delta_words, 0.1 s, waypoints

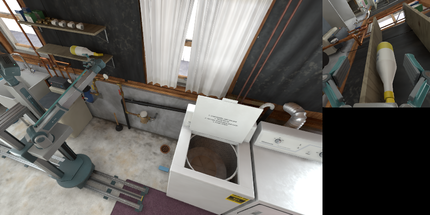R -776 802 1378, -90 9 43, 8 -93 37, 95. Base. Camera 2253, 1 74 68, 100 -1 0

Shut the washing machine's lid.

R right 3 near 1 tipaway 0 B532500493
